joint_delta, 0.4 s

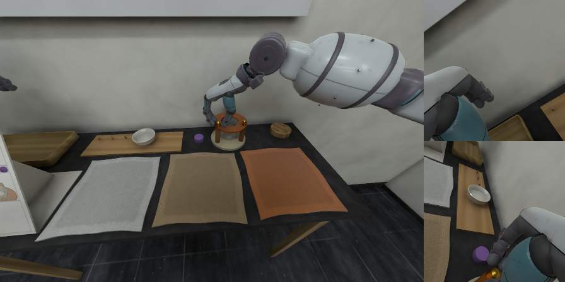R joints 125 50 -78 114 91 -62 4, 694 -69 119, 0 1 -100, 49 87 1, 22, tips 22 36 153, 30 78 154, 6 80 155. L joints 80 69 0 105 71 -101 15, 659 557 259, 0 0 -100, -100 0 0, 119, tips 21 13 152, 30 -130 154, 6 -130 154. Torso joints 278. Base. Head -5 42. Camera 262 -7 414, 74 -6 -67, -9 -100 0

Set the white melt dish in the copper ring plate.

R504499505498505493500499t500500500i499502500m500500500 L500500500500500500500500
